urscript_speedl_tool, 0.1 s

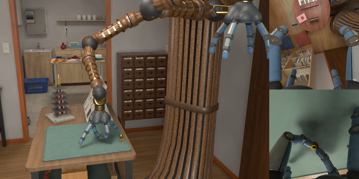R -205 697 1505, -1 100 0, 69 0 -72, 21, tips 0 -20 163, 138 0 165, 0 21 163, -140 0 163. L 392 114 1005, 0 100 0, -72 0 70, 195, tips 0 110 179, 110 0 179, 0 -110 179, -110 0 179. Base. Camera 721, 0 25 97, 100 -1 0

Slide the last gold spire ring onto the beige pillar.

speedl(in_tool([0.002, -0.002, -0.088, 0.00, 0.00, 0.00]), a=5) # right
rq_move(247) # right
set_thumb([0.000, 0.011, -0.005]) # right
set_index([-0.021, 0.000, 0.015]) # right
set_middle([-0.003, -0.011, -0.009]) # right
set_ring([0.026, 0.000, 0.018]) # right
speedl(in_tool([0.000, 0.000, 0.000, 0.00, 0.00, 0.00]), a=5) # left
rq_move(0) # left
set_thumb([0.000, 0.000, 0.000]) # left
set_index([0.000, 0.000, 0.000]) # left
set_middle([0.000, 0.000, 0.000]) # left
set_ring([0.000, 0.000, 0.000]) # left
set_base([0.000, 0.000, 0.00])
